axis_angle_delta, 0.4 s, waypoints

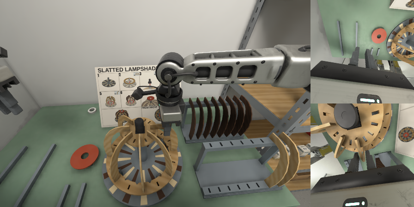R 405 -21 180, 1 0 -100, 99 13 1, 21. L 379 420 272, 0 0 -100, -2 -100 0, 18. Base. Head 2 38. Camera 126 4 507, 78 3 -62, 4 -100 0

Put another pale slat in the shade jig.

right position: -0.1 -0.8 5.0; rotation: 0.00 -0.02 -1.00 2.0
